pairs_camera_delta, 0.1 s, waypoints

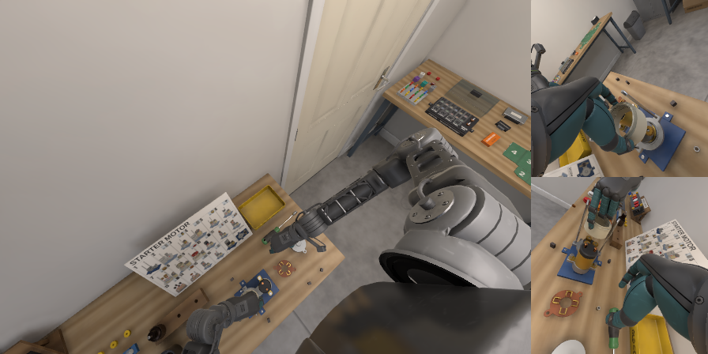R 61 277 813, 0 43 90, -93 33 -15, 36, tips 15 12 125, 15 81 126, 6 44 74, -10 40 66. L -59 443 730, -3 32 95, -97 21 -11, 44, tips 15 -8 124, 16 -89 126, 6 -45 63, -10 -43 55. Base. Camera 1026, 0 -43 -90

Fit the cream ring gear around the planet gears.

R: position x=+0 y=+0 z=+0 grip=-1 thumb thumb_x=+0 thumb_y=-1 thumb_z=+0 index index_x=+0 index_y=+0 index_z=+0 middle middle_x=+0 middle_y=+0 middle_z=+0 ring ring_x=+0 ring_y=+0 ring_z=-1 | L: position x=+1 y=+16 z=+33 grip=-15 thumb thumb_x=+1 thumb_y=-24 thumb_z=-3 index index_x=+1 index_y=+24 index_z=-2 middle middle_x=+0 middle_y=+0 middle_z=+0 ring ring_x=+0 ring_y=+0 ring_z=+0 | base forward=+0 left=+0 turn_left=+0.0
